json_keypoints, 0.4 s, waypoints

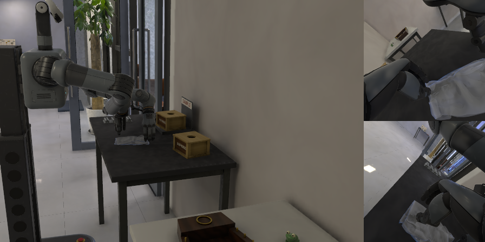R 378 146 889, 1 10 -99, 3 99 10, 34, tips 17 22 124, 26 72 125, 6 72 125, -15 73 121. L 524 89 856, -1 -3 -100, 5 100 -3, 11, tips 17 -33 124, 25 -61 124, 6 -60 125, -14 -60 121. Base. Camera 241 -1732 1460, 24 93 -26, 97 -25 2
{"right": {"points": [376.7, 134.0, 1008.8, 377.3, 119.8, 886.7, 378.7, 173.1, 892.2], "thumb": [17.0, 21.8, 123.6], "index": [25.8, 71.8, 124.8], "middle": [5.6, 72.0, 124.7], "ring": [-14.9, 72.7, 121.1]}, "left": {"points": [525.4, 92.2, 976.1, 524.5, 103.9, 855.7, 522.9, 73.1, 856.6], "thumb": [17.0, -33.3, 123.6], "index": [24.8, -61.2, 124.3], "middle": [5.6, -60.2, 124.7], "ring": [-13.7, -60.0, 121.4]}, "base": [0.0, 0.0, 0.000]}

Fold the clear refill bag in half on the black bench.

{"right": {"points": [377.0, 134.1, 1008.7, 377.6, 119.7, 886.5, 379.0, 173.1, 892.1], "thumb": [17.2, 21.7, 123.5], "middle": [5.6, 72.1, 124.7], "ring": [-15.0, 72.7, 121.1]}, "left": {"points": [524.1, 97.4, 977.0, 523.6, 109.6, 856.8, 523.2, 81.8, 857.2], "thumb": [17.0, -35.1, 123.4], "index": [24.8, -60.5, 124.3], "middle": [5.6, -58.2, 124.7], "ring": [-13.7, -59.0, 121.4]}, "base": [0.1, 0.0, 0.000]}
